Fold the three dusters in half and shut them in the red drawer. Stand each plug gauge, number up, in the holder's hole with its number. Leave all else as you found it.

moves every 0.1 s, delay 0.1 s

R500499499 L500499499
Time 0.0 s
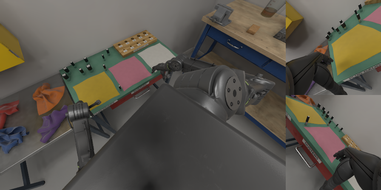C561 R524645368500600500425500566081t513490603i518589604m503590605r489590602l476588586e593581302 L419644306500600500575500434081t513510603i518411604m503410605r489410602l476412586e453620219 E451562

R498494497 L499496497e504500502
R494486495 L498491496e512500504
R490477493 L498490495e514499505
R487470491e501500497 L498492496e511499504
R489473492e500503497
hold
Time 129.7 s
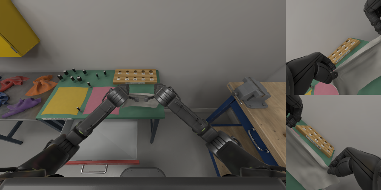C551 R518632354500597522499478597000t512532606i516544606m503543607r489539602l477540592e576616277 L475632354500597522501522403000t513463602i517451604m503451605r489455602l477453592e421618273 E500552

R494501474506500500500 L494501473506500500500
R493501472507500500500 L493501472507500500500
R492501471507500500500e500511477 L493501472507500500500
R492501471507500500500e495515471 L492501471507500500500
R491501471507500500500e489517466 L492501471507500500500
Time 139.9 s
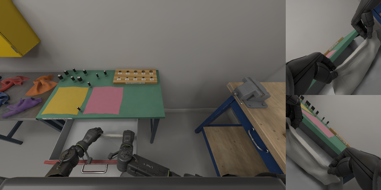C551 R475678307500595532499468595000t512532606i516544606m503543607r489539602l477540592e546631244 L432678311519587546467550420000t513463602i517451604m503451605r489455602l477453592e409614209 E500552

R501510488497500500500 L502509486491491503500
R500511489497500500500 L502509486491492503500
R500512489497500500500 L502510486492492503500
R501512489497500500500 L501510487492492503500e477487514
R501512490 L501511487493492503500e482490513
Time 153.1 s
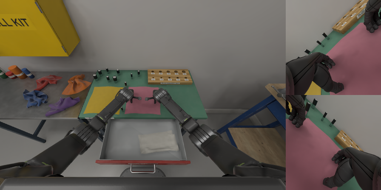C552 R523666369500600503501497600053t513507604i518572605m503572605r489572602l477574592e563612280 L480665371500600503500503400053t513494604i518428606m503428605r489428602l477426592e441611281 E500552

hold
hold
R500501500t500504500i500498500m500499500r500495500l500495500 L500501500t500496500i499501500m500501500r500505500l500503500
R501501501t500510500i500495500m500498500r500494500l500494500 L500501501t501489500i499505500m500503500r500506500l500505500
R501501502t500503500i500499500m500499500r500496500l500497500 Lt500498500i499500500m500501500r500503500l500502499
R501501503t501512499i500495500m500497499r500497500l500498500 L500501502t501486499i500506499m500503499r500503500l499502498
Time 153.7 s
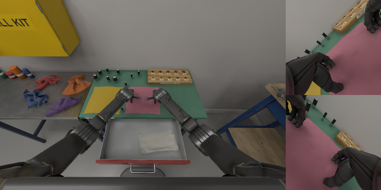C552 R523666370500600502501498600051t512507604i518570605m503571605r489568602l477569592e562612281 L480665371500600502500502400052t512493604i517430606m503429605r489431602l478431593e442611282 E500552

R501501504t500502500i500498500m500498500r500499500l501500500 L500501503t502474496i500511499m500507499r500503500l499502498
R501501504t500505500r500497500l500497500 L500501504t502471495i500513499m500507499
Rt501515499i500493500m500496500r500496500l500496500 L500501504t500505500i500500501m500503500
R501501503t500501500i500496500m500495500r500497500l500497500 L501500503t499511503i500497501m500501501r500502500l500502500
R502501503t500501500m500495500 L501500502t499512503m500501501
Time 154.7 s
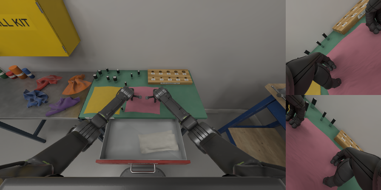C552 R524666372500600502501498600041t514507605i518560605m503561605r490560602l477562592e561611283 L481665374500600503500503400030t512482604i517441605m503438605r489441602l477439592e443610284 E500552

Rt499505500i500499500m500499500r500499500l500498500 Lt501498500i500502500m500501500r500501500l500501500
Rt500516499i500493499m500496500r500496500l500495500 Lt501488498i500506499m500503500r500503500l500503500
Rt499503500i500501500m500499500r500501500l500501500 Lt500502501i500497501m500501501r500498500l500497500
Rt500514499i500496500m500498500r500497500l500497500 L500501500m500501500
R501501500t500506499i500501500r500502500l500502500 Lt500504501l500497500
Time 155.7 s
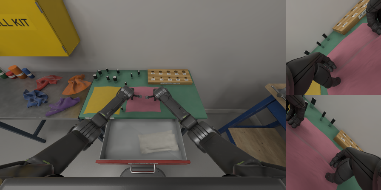C552 R524666373500600502501498600018t513522603i518551604m503555604r489554603l476556592e561611283 L481665375500600503500503400025t512479605i518442606m503441605r489441602l477439592e444609285 E500552

hold
Rt499497501 Lt501504500
Rt499496501 Lt501504501
Rt499499501i500499500r500497500l501498500 Lt501501501i500501500m500502500r500501500l500502500
R501500499i500498500m500499500r500498500l501499500 L500501499t500497500i500503499m500501500r500506500l500506500
R501500500t500501500i500497500m500497500r500497500l500497500 L500501500t500499500i500503500m500502500r500503500l500502500
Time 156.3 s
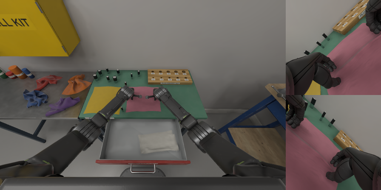C552 R524666373500600503501497600024t513522605i518558605m503558605r489558603l477560592e561611283 L481665374500600503500503400025t513479604i518442605m503442605r489442602l477440592e444609285 E500552

R501501501t500504499m500498500r500495500l500494500 L501501501t500498500i500502500m500501500r500505500l500504500
R501501502t500512497i500494499m500497499r500494500 L501501502t501493498i500503499m500502499l500503500
R501501503t501519494i500492497m500496498 L501501502t500495500i500503500m500504500r500501500l500502500
R501500503t501518494i500492497m500495498l500498500 L500501503t501495499i500502500m500501500r500503500l500503500
R500499503i500495498r500498499l500498500 L500501503t501501501i500500501r500501500l500501500
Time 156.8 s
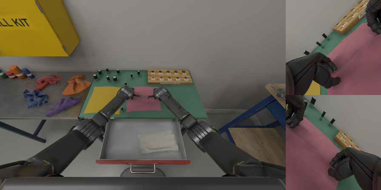C552 R524666373500600503501497600009t513532602i518552604m503554604r489552603l477554592e561610284 L481665375500600502500502400020t512478604i517446605m503445605r489447603l477445592e444609286 E500552

R500499502 L500501503t501498500m500499500r500502500l500502500
Rt500505498m500498500 Lt502490498i500503499m500502500r500503500l500503500
Ri500496499r500499500l500499500 L500502501t501494500i500502500r500500499l500499500
Rt500506498i500495499m500498500r500498500l500498500 Lt501493499i500502500m501500500r500502500l500502500
Lt502487497i500505499m500501499l500502500
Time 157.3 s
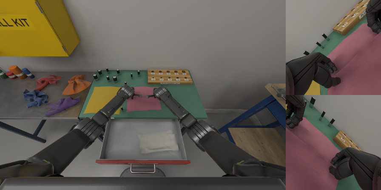C552 R524666374500600503501497600000t514538601i518550603m503551604r489550602l477551592e560610285 L481665376500600502500502400019t512479605i517448605m503447605r489450602l477447592e445608286 E500552

Rm500498500 Lt501494499i500501500m500500501r501500500l500501500
Ri499494499m500497500r500499500l500499500 Lt502488497i500503499m500502500r500502500l500502500
Rt500506498i499495499 Lt502484495i500505498m500504499
Rt500504499r500499500l500499500 Lt501498500i500499500m500501500r500499500l500499500
Rt500503499i500496499r500498500l500498500 Lt501496499i500501500m500501500r500502500l500502500
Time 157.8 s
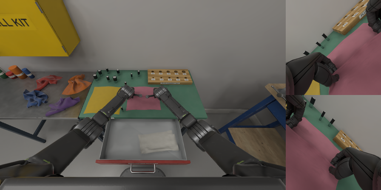C552 R524666374500600503501497600000t514537601i517549604m503550604r490548602l477550592e560610284 L481666376500600502500502400008t513471603i517453604m504448605r489452602l477450592e445608286 E500552

Rt500502500i500497500 Lt501494498i500504499m500502499
R500499499t500501500i500498500m500499500 Lt501489496i500507498m500503499r500503500l500503500
Rt500499501i500499500 Lt501492497i500505498
Rt500498501r500499500l500499500 Lt500495499i499504499m500502500r500502500l500501500
Rt499498501 Lt500498500i499503500m500501501l500501500
Rt499498501i500501500 Lt500501501i500502500m500500501l500501500
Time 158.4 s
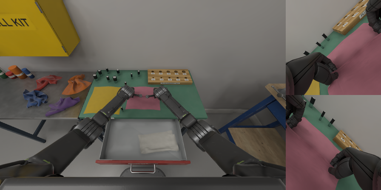C552 R524666374500600503501497600002t513534603i517548605m503549605r490545602l476547592e560610284 L481666376500600503500503400001t513465602i517454604m504451604r490455603l477453592e445608286 E500552

Rr500499500 Lt500501501r500502500l500502500
Rm500501500l500499500 Lt500501501i500501500m500501500l500502500
Rt500498500 Lt500501500
Rt500503499i500498500m500499500 Lt500497499i500504499m500502500l500501500
Rt501508497i500495498m501497499 L500500498t501491497i500506498m500503499r500501500l500501500
Rt501511496i500493498 Lt501489496i500507498m500504499
Rm500497499
Li499507497r500501500l500501500
Rt501510496 L500500499t501489496i499508497m500504499
Rr500499500 Ll500501500
hold
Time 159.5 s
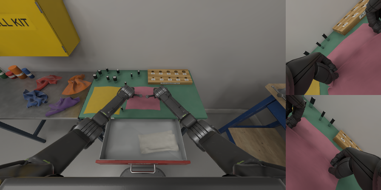C552 R524666374500600503501497600000t513535603i518548605m503549605r490544602l476546592e560610284 L481665376500600503500503400000t513466603i518455605m503453605r489458603l477457592e445608286 E500552

Lr500501500l500501500
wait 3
R501497499 L500498498
R501495499 L500495498
R501492499 L500493498
R501490499 L501491499t501488495
R501489499 L501490499
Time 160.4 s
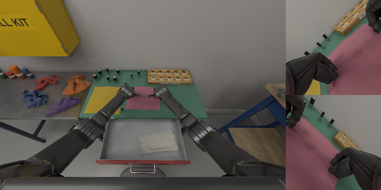C552 R524665374500600503501497600000t513536603i518548605m503549605r490544602l476546592e561610284 L481665376500600503500503400000t513466603i518455605m503453605r489459603l477458592e445608285 E500552

R501489499 L501489498
R501489499 L501488498
R502488499 L501488498501500500500
R502488499 L501488498
R502488499 L501488498
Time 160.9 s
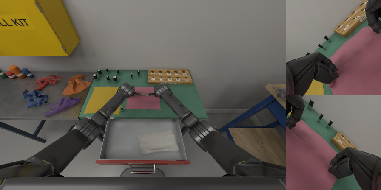C552 R525661374500600503501497600000t513536603i518548605m503549605r490544602l476546592e562610284 L482661375500600503500503400000t513466603i518455605m503453605r489459603l477458592e444608285 E500552

R501489498 L502489498
R501489499501500500500 L501490498
R501490499 L501491499
R501491499 L501491499
hold
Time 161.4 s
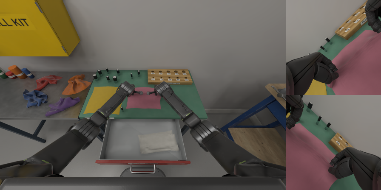C552 R525657374500600503501497600000t513536603i518548605m503549605r490544602l476546592e564609284 L482657375500600503500503400000t513466603i518455605m503453605r489459603l477458592e443609285 E500552

hold
hold
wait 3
R500498499
R501495498 L501496498
R502491497501500500500 L502492496501500500500
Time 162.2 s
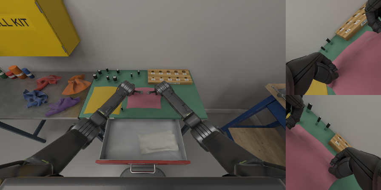C552 R525656374500600503501497600000t513536603i518548605m503549605r490544602l476546592e564609284 L483656375500600503500503400000t513466603i518455605m503453605r489459603l477458592e443608285 E500552

R503488496 L502488495
R503486495 L503486494502500500500
R504485495502500500500 L503484494
R504484495e510498500 L504483494502500500500e495499501
R504482495502500500500 L504482494
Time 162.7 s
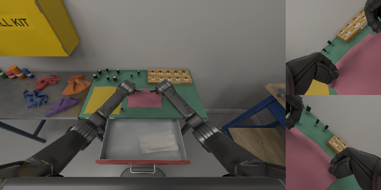C552 R527651373500600505501495600000t513536603i518548605m503549605r490544602l476546592e566610283 L484651374500600505500505400000t513466603i518455605m503453605r489459603l477458592e442609285 E500552

R504481495502500500500 L504482494502500500500
R504481494 L505481493
R505480494502500500500 L505480493502500500500
R505480493502500500500 L504480492502500500500e493497502
R504480492503500500500 L504480492503500500500e489495504
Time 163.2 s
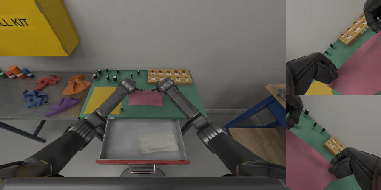C552 R528644371500600507501493600000t513536603i518548605m503549605r490544602l476546592e570609282 L485645372500600507500507400000t513466603i518455605m503453605r489459603l477458592e440609284 E500552

R504481491503500500500 L504481491503500500500e488495503
R504481490504500500500t501510496 L504481489504500500500
R504481489505500500500 L504481488505500500500
R504482488505500500500 L504482487505500500500
R504483488505500500500 L504483488505500500500
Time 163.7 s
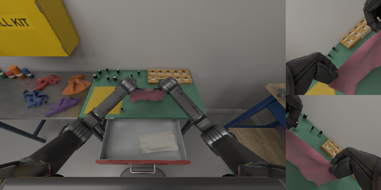C552 R530637369500599512501488599000t513536603i518548605m503549605r490544602l476546592e574610280 L487637369500599513500513401000t513466603i518455605m503453605r489459603l477458592e436608284 E500552

R503484488505500500500 L503484488505500500500e500506492
R503485489504500500500 L503485489504500500500
R503486489504500500500 L503486489504500499500
R502488490504500500500 L502487490504500500500
R502489491 L502489491503500500500
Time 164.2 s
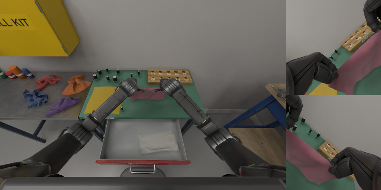C552 R531632365500598518501482598000t513536603i518548605m503549605r490544602l476546592e578611277 L488632365500598518500518402000t513466603i518455605m503453605r489459603l477458592e435610282 E500552

R501492494 L501491494
R501495496
L500498498501500500500
hold
hold
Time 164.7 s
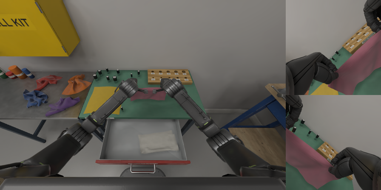C552 R532630363500598520501480598000t513536603i518548605m503549605r490544602l476546592e579611276 L489630364500598520500520402000t513466603i518455605m503453605r489459603l477458592e435611281 E500552

L500499498
hold
hold
R499499493502500500500 L500500493501500500500
R499499487503500500500 L500500487502500500500
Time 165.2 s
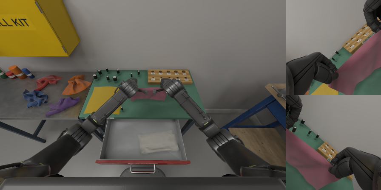C552 R532630363500598520501480598000t513536603i518548605m503549605r490544602l476546592e579611275 L489630363500598521500521402000t513466603i518455605m503453605r489459603l477458592e435611281 E500552

R499500480504499500500 L500500481503500500500
R500500477504500500500 L500500477504500500500
R500501475504500500500 L500500475504500500500
R500501475504500500500 L499501474505500500500
R499502474504500500500 L499502474505500500500
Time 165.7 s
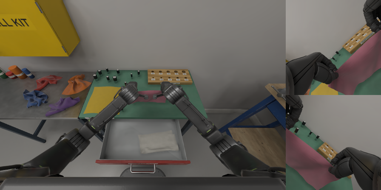C552 R532630357500597525501475597000t513536603i518548605m503549605r490544602l476546592e581613270 L489630357500597525500525403000t513466603i518455605m503453605r489459603l477458592e433614276 E500552

R499502472505500500500 L499502473505500500500
R499502471505500499500e511505478 L500502471505500500500
R500501470505500499500 L500501470505500500500
R500501469505500500500 L500501469505500500500e494511475
R500501468505500500500 L500501468505500500500e499514469
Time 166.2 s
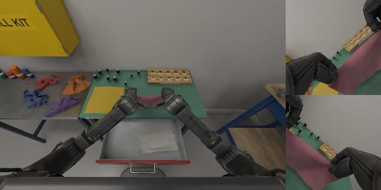C552 R532630347501595531501469595000t513536603i518548605m503549605r490544602l476546592e585616262 L489631347500595532500532405000t513466603i518455605m503453605r489459603l477458592e429617269 E500552

R499502467506500500500 L500502467505500500500e503516462
R499502466506500500500 L500502466506500500500e506516457
R498502466506500500500 L499502466506500500500e507515454
R497502467506500500500 L497503467506500500500e507513452
R495503469506500500500 L495503469506500500500e506511451
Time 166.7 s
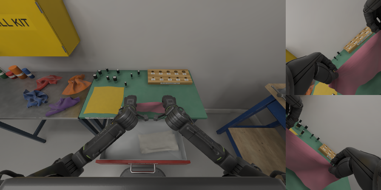C552 R531631335500592538501462592000t513536603i518548605m503549605r490544602l476546592e589617251 L488631335500592538500538408000t513466603i518455605m503453605r489459603l477458592e430623255 E500552

R493504471506500500500 L492504472506500500500e503508452
R489505475505499500500 L489505474505500500500e496503458
R486506478504499500500 L486506477505501500500
R482507481503498500500 L482507481
R479508484 L479508484502502500500
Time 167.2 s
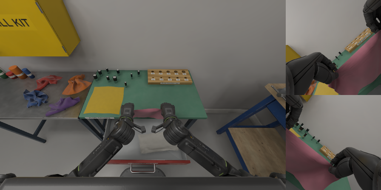C552 R528633326500590545500455590000t513536603i518548605m503549605r490544602l476546592e589619242 L485633326501589545499545411000t513466603i518455605m503453605r489459603l477458592e430625238 E500552

R475508488501497500500 L475509488501502500500
R472509491500497500500 L472509491500503500500
R470509493500497500500 L470509494500503500500
R468510495500497500500 L468510495500503500500
R468510496500497500500 L468510496500503500500
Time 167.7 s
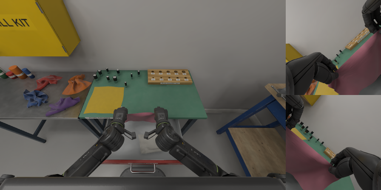C552 R519636322499589545497455589000t513536603i518548605m503549605r490544602l476546592e583622240 L476636322502589546496546411000t513466603i518455605m503453605r489459603l477458592e419622231 E500552

R468509497500497500500e478508506 L467510496500503500500
R468509497500497500500 L468510497500503500500
R469509497500497500500 L469510497
R470510497500497500500 L470510498500502501500
R472510497500497500500 L471510497500502501500e473480494
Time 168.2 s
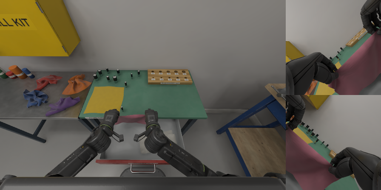C552 R508640321498589545494455589000t513536603i518548605m503549605r490544602l476546592e574625241 L465640321504589545493546411000t513466603i518455605m503453605r489459603l477458592e407615228 E500552

R475512498500497500500 L475511498500503501500
R480514499500497501500 L479514499500503500500
R485516501499496501500 L485517501499504500500
R491519502499495501500 L490519503499504500500
R496521504498495500500 L494521504498505501500
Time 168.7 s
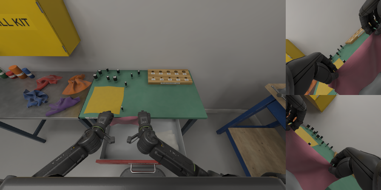C552 R498645321495589545490455589000t513536603i518548605m503549605r490544602l476546592e568626242 L455645321506589545489545411000t513466603i518455605m503453605r489459603l477458592e399609226 E500552

R499523505498495500500 L497522505498505500500
R500523505498495500500 L499523505498505500500
R501522505499495500500e507497508 L500522505499505500500
R501521505499495500500 L501521504499504500500
R502519504499496500500 L501519503499504501500
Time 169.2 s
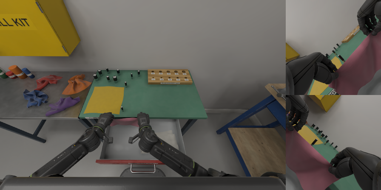C552 R497654323493590542484457589000t513536603i518548605m503549605r490544602l476546592e569626244 L454654323508590543484543411000t513466603i518455605m503453605r489459603l477458592e399608228 E500552

R501513502499497500500 L501513502
L500507501
R501503500
hold
hold
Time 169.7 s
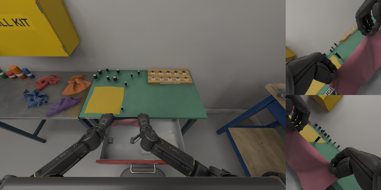C552 R497658324492591541482458589000t513536603i518548605m503549605r490544602l476546592e570625245 L454658324509590542481543412000t513466603i518455605m503453605r489459603l477458592e400610229 E500552

hold
hold
hold
hold
hold
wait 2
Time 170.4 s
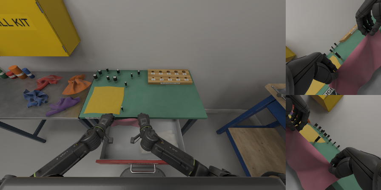C552 R497658324492591541481458589000t513536603i518548605m503549605r490544602l476546592e570625246 L454658324509591542481542412000t513466603i518455605m503453605r489459603l477458592e400609229 E500552

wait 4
R501502498 L501503499
R501506498 L502506498
R501509497 L502509498
R501510497 L502510497
R501511497 L502511497
R502512497 L502512497
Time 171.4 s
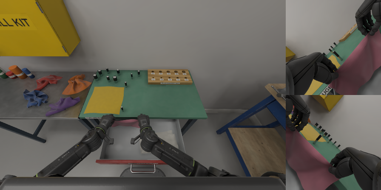C552 R497661324492591541481458589000t513536603i518548605m503549605r490544602l476546592e570625245 L454661324509591542481542412000t513466603i518455605m503453605r489459603l477458592e401611228 E500552

R501512495 L502511495
R501511493 L502510493
R501508490 L501508490
R501506488 L501507488
R501505486 L501505486
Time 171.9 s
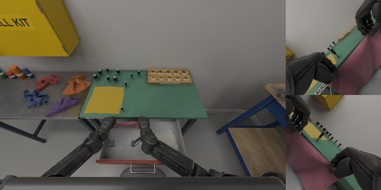C552 R498665322492591541481458589000t513536603i518548605m503549605r490544602l476546592e570626243 L455665322509591542481543412000t513466603i518455605m503453605r489459603l477458592e404612226 E500552

R501505484 L501505484
R501505483 L501504483
R500505482 L500504482499500500500e499497487
R500505482 L501505482e500497488
R500506482 L500506482
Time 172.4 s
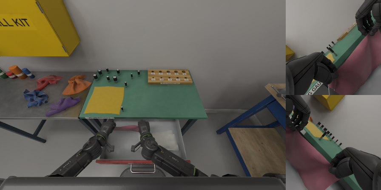C552 R498667316492591541481458589000t513536603i518548605m503549605r490544602l476546592e570626239 L455667316509591541481542411000t513466603i518455605m503453605r489459603l477458592e405612220 E500552

R500507483499501500500 L501508483499499500500
R501509484498502500500 L501509484498499500500
R501510485497502500500e499500493 L501510484497498501500
R501511485496502500500e498500494 L500510485496498501500
R500511485496502499500e498501494 L500511485496498501500t501489496
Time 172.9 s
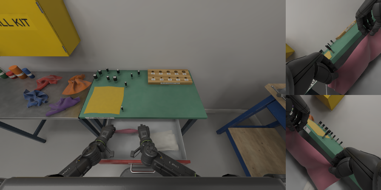C552 R498670310492591540483460590000t513536603i518548605m503549605r490544602l476546592e570626235 L455671310508592539482540410000t513466603i518455605m503453605r489459603l477458592e406612216 E500552

R500511485496503499500e497501493 L501511485496498501500
R500511485 L501512484497498501500i499509497
R500511485497503500500 L501511485497497501500m500504498
R500512485497502500500 L500511485497497501500
R500512485496502500500 L501511486497497501500t501488495r500501500l500501500
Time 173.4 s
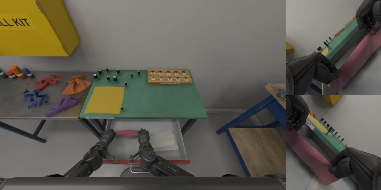C552 R498675305494593536485464592000t513536603i518548605m503549605r490544602l476546592e569626232 L455675305506593535484536408000t513466603i517455606m503453605r489459603l477458592e408612212 E500552

R500512486496502499500 L501512486496498500500
R500512487496503499500 L501512488496498500500
R500513488496503499500 L501513488496497500500
R500513489496504500500 L501513489496497501500
R500513490496504500500 L501513489496496501500
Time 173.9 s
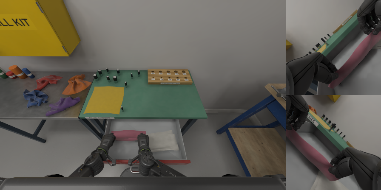C552 R498680300496595531488468594000t513536603i518548605m503549605r490544602l476546592e567626229 L455680300505595531487531406000t513466603i517455606m503453605r489460603l477458592e411612209 E500552

R500513491496504500500 L500512490496497501500
R500512491496503500500 L500512491496497500500
R500512491496503500500 L500512492496497500500
R500512491496503500500 L501512492496497500500
R500511492496503500500 L501511492496497501500
